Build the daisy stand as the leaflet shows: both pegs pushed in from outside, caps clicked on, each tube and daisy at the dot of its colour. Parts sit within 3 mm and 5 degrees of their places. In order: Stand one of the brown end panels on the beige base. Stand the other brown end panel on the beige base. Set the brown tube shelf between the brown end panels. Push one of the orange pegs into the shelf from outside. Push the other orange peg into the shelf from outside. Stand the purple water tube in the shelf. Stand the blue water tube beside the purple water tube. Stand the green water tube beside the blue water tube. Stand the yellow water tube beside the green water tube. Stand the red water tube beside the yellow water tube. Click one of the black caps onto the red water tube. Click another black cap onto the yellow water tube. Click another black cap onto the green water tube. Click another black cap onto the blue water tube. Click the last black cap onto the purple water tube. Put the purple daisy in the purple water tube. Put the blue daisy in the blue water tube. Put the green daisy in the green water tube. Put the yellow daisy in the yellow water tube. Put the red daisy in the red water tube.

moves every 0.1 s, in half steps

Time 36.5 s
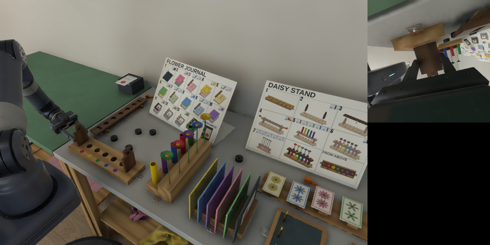C537 R381664450579536450554500584055e349569441

R501504498502500501511
hold
hold
hold
R495492502
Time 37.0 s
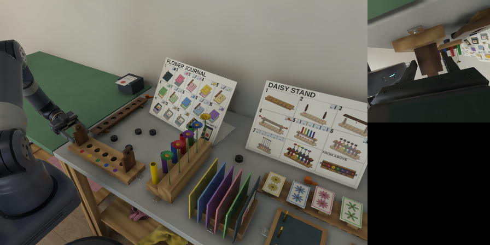C537 R381665450579537450554500584066e349569441

R483484510
R476478516
R479478519
R484484521498496504500
R493492521498490510500
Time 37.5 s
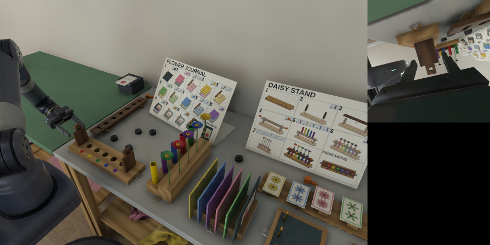C537 R375660455579538452552501586066e347568439

R499496528498484514504
R505500539496480520500
R506502546494476524500
R506502546496474524500
R506502542496472524500
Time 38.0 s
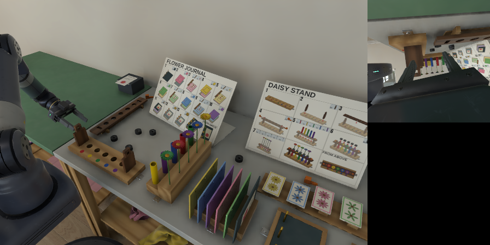C537 R376660467578553467531514594070e348564438

R507504538495472526500
R511502535495474526500
R515502535495472526500
R517502536495472526500
R520504535495472526500
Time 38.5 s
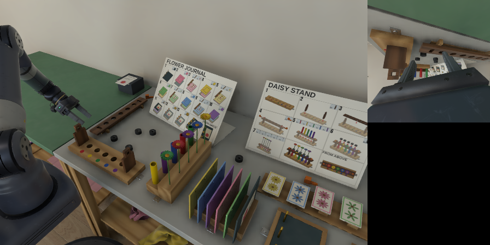C537 R379662477570570483501523597070e354557436

R524504535495472526500
R529502534495472526500
R533502534495474526500
R537500536495474526500
R540502535495472526500
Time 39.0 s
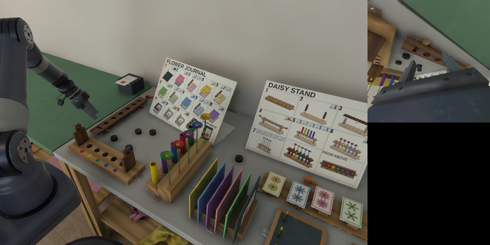C537 R388663488553585495470525592070e365551434

R542502534495472526500
R544500534495472526500
R541500531495472526500
R539502526495472526500
R535500524495472526500
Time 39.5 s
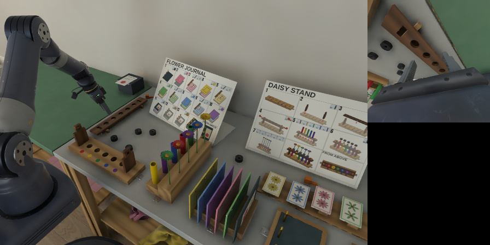C537 R399663497531595501441518579070e378549434

R535500524495472526500
R535500524495472526500
R536500522493472525500
R532500521494474524500
R526502516496478520500
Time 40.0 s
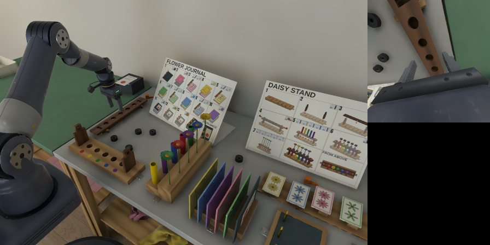C537 R408664504507600500421505561070e391554436

R518504510497482516500
R513510506500488511500
R509518504500496504500
R504518502
hold
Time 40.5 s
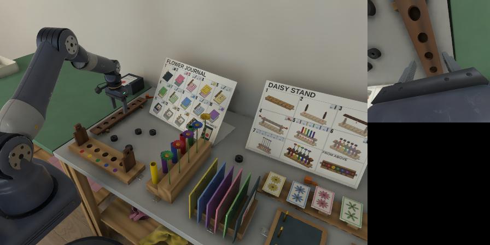C537 R411668505500600500416500555070e396560439

R502500496
hold
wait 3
R501496498
hold
hold
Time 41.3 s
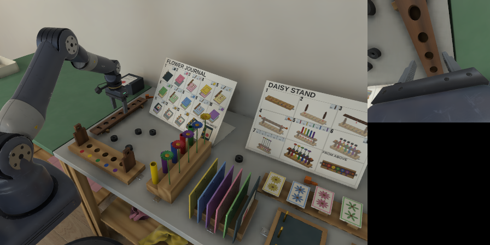C537 R411668505500600500416500555070e396560439

R499498497
hold
R499500497
R499510497
R499520497500498500500
R501524498
R501526498
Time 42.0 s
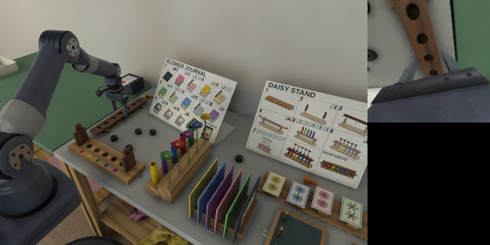C537 R411672505500600499416501554070e396562440

R499524497
R499520497
R501510498
hold
hold
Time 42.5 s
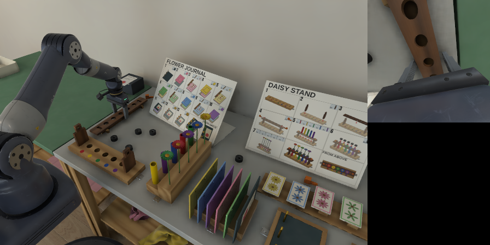C537 R411676506500600500416501554070e396565441

R501498498500500500475
hold
hold
hold
hold
hold
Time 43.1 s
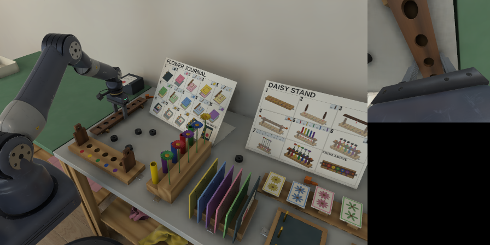C537 R411676506500600499416501554055e396565441

R499482497
R500466496
R503462493500496500500
R508464486500492500500
R514462478500484500500
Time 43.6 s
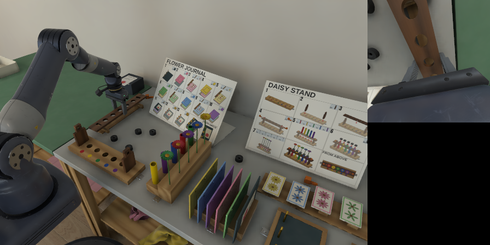C537 R411669504500600499414501552055e396560439

R520460469500476500500
R526454461500470500500
R527448457500466500500
R525448457500464500500
R523454458497466501500
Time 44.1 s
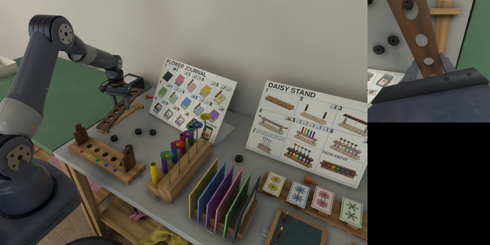C537 R418657494501600500403501525055e398547430

R519458456497466501500
R516462453500464500500
R510466448500464500500
R507468444500464500500
R502474440500464500500
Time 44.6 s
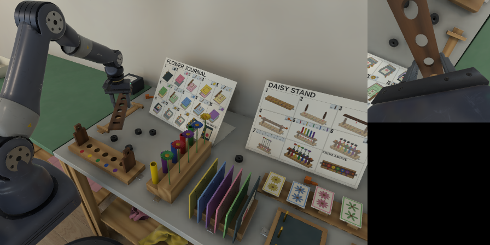C537 R422647481500600500400500491055e399537419

R497478437498464499500
R493482431498464499500
R490484428500464500500
R485488424500464500500
R480492420499464502500
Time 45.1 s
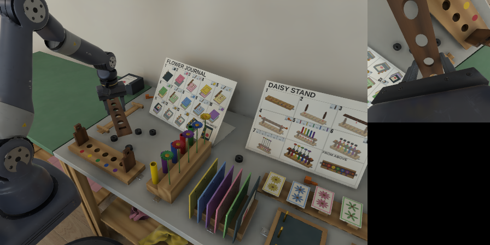C537 R420643465501600500408501460055e396526406

R479496423497464501500
R478498425498464499500
R479498428500464500500
R479498428500464500500
R479498432499466502500
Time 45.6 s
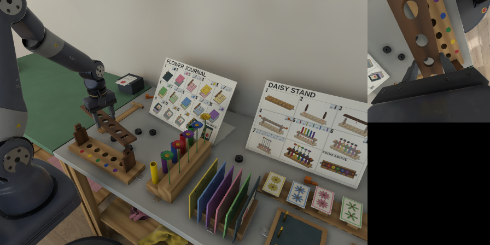C537 R414643443501600499430500429055e392519393

R481500437497470501500
R486502452498476499500
R490506467500482500500
R495516482
R498522490500498500500
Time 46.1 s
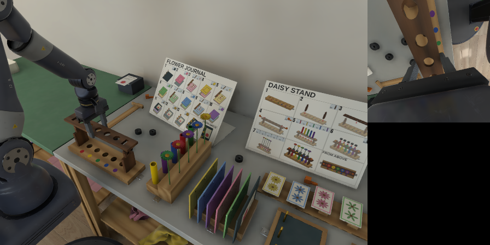C537 R410645431501600499446500416055e390517388

R500514496
hold
hold
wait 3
R502500501
hold
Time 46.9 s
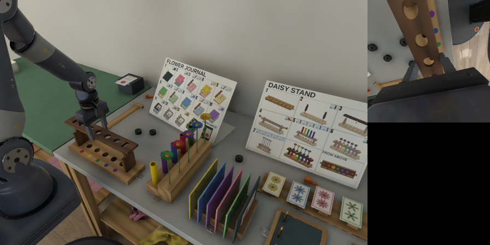C537 R410647431501600499446499416055e390518390

hold
hold
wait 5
R499508497502500501500
R499516497
R501516498502500501500
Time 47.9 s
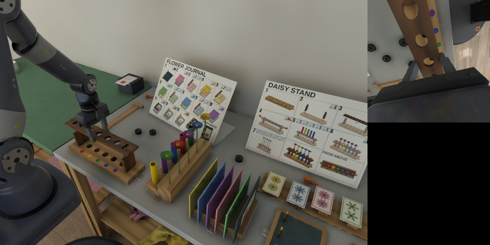C537 R410649431500600500446500416055e391518391

R501512498
R499506497
hold
hold
hold
R501510498
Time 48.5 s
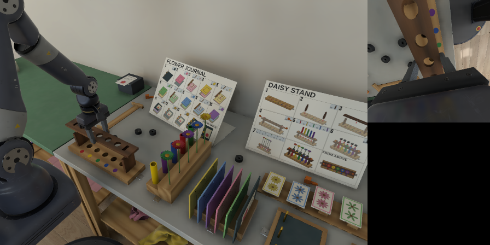C537 R410651431500600500446500416055e392519392

R501522498
R501526498
R500522500
R501518498
R501512498
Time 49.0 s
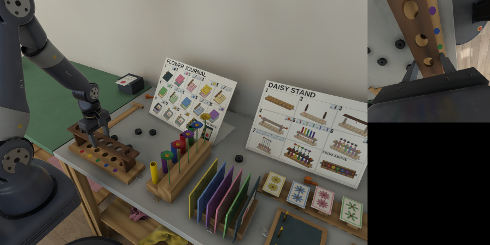C537 R410657431500600500446500416055e395522398

R501506498
hold
hold
R500504500500500500511
hold
R500502500
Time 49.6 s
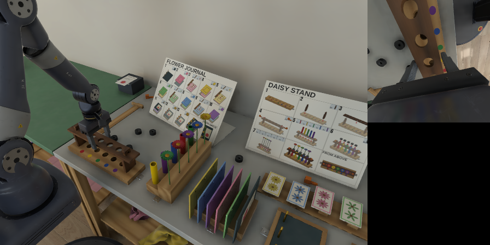C537 R410658431500600500446500416066e395523399

hold
R501490498
R501476498
R504462500
R514452504
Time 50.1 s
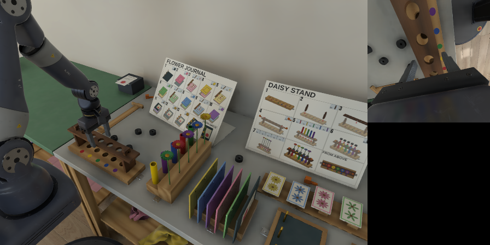C537 R410653431501600500446500416066e393520395

R531448509
R553448519
R568448525500500500466
R577444529
R579442528
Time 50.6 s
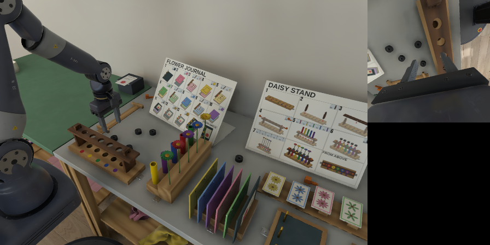C537 R425639437500600500446500416055e394518388

R581442529
R581442529
R579442530
R573446527
R566452524
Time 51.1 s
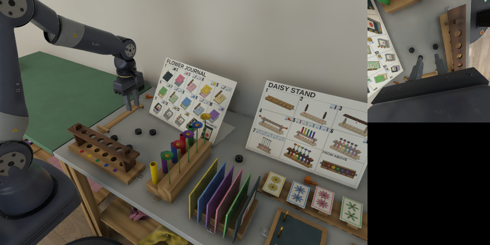C537 R446623445500600500446500416032e401520389

R553460519
R538472512
R521484507
R507492503
hold
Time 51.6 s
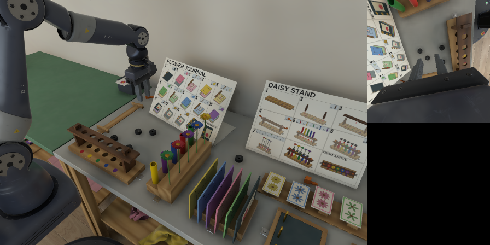C537 R455616449500600500446500416032e404522391

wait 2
R501500498
B500498500
B500492500
B500484500
B500476500
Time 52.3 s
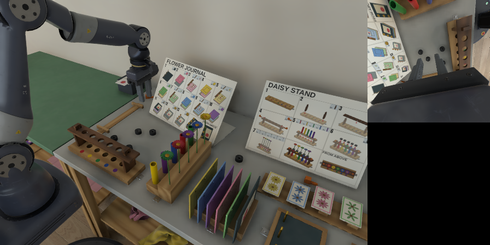C537 R458616447501600500446500416032e407522389

B500468500
B500460500
B500453500
B500447499
B500442499
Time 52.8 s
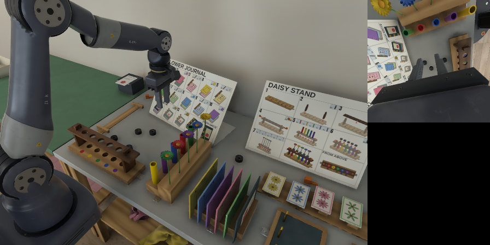C537 R478616434501600500446500416032e427522377

B500438500
B500434500
B499432499
B499431499
B500431500
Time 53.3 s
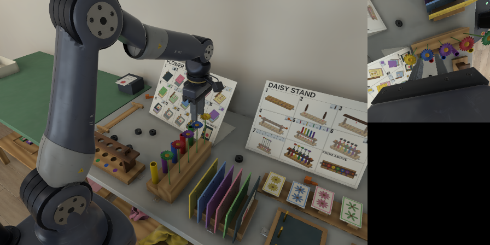C537 R509616414500600500446500416032e457522357

B500431500
B500432500
B500436499
B500439500
B500444500
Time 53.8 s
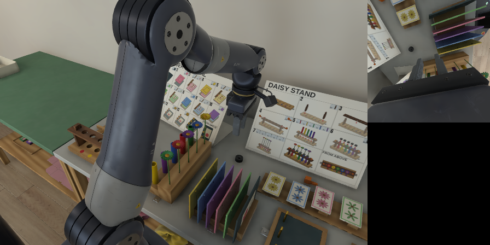C537 R539616394500600500446500416032e488522337

B500450500
B500455499
B500462500
B500469500
B500477500
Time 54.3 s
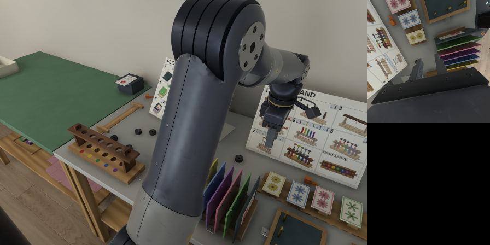C537 R559616382500600500446500416032e508522325

B500486500
hold
hold
hold
hold
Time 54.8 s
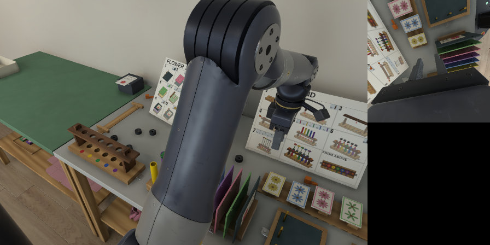C537 R562616380500600500446500416032e511522323

hold
R510510502
R523524508
R538542512500498500500
R550554515
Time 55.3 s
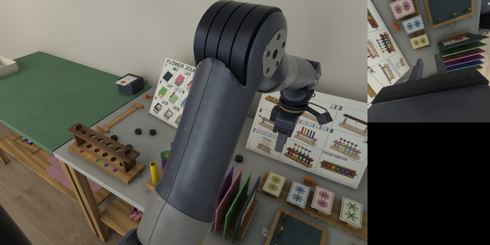C537 R566622382500600500446500416032e515525326

R561566520500496500500
R566570524
R568574523500496500500
R568574523
R568574523501498498500
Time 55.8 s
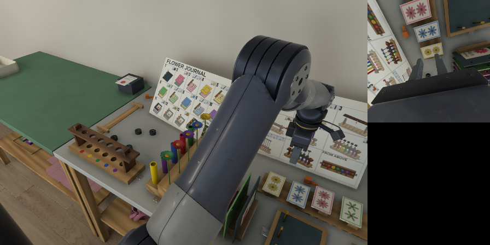C537 R584641388500600500449499414032e532541338

R568574523501496498500
R568572523
R567572522501496498500
R557566518
R547560516501498498500
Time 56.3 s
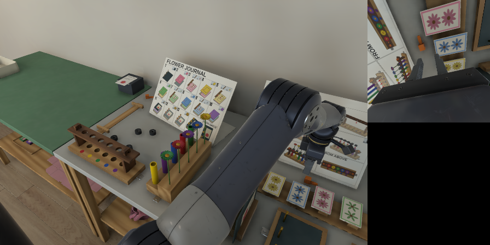C537 R602661395500600499451500413032e546564346

R528546510
R512534503
R502516501
hold
hold
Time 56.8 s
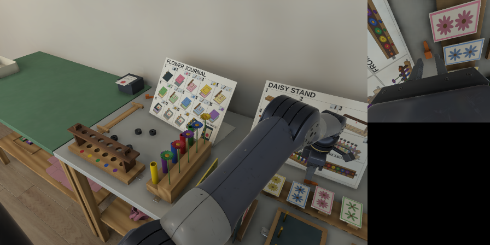C537 R606669397501600500452500412032e549573347

hold
hold
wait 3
R498510499
R498522499501500503500
R498528499
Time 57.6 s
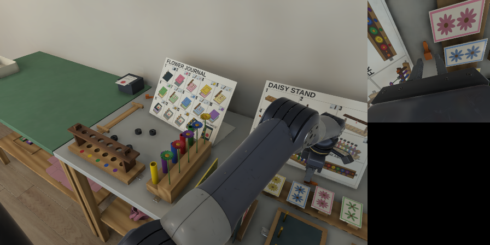C537 R606672397500600500452500412032e549574348

R499526497
R499524497
R501520498
R500512500
hold
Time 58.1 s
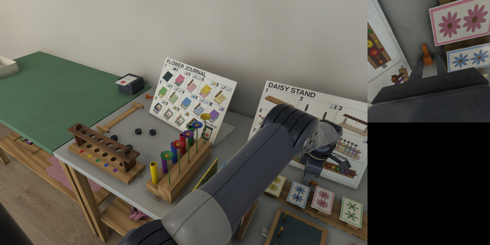C537 R606678397499600500452500412032e550579348

hold
R499498497500500500480
R499498497
hold
hold
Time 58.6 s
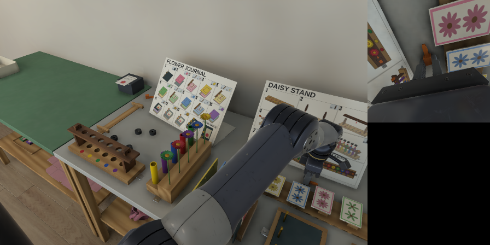C537 R606678397499600500452500412017e550579348

hold
hold
R498498499500500500494
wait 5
R499482497
R494464498
R478448495
R457440492
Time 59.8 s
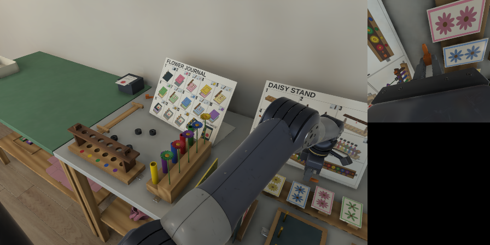C537 R604672396499600500452500412017e548572348

R439430489
R428428486
R424426484
R424424484
R424426484
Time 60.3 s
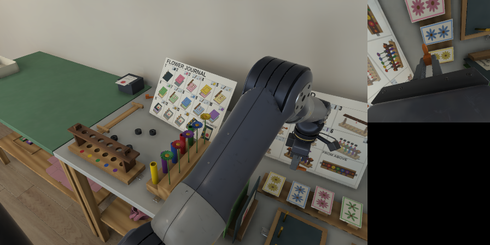C537 R586652393500600500452500412017e535548342

R424426484
R423426486
R425426487
R424424484
R427426483
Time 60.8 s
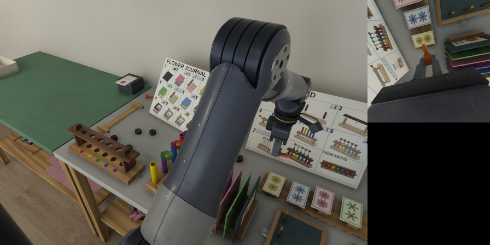C537 R565632389500600500452500412017e518530333

R434434487
R444444489
R456458492
R470470494500500500500
R486484496
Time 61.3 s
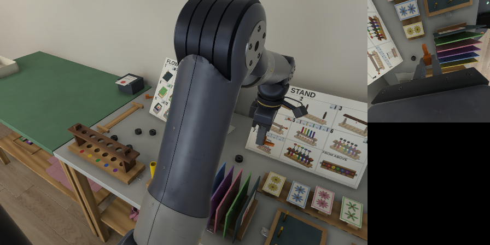C537 R551618386500600500452500412017e507522325

hold
R501500498
hold
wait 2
B500502500
B500507500
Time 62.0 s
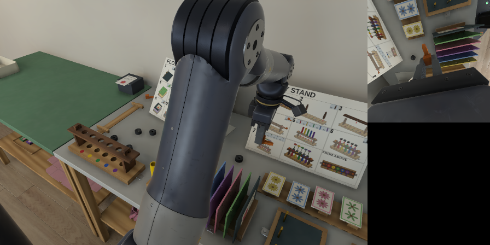C537 R550618386500600500452500412017e506521325

B500514500
B500521500
B500528500
B500535500
B500542499
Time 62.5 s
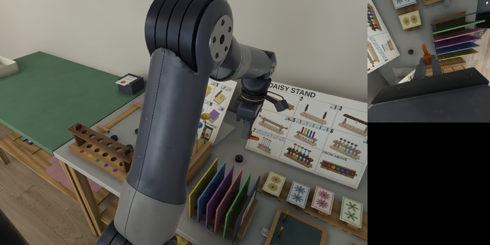C537 R540618393500600500452500412017e496521332

B500547499
B500552500
B500557500
B500562499
B500565499
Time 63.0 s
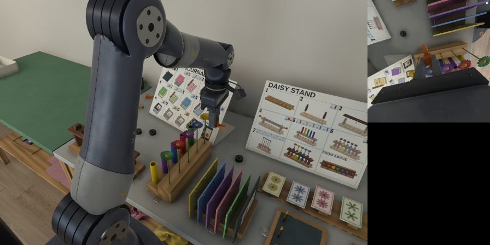C537 R515618409500600500452500413017e471521348

B500566500
B500570500
B500571499
B500572499
B500571500
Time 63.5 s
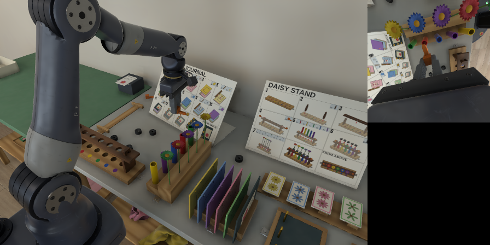C537 R483618430500600500451500413017e439521369

B500570500
B500568499
B500566499
B500562500
B500558500
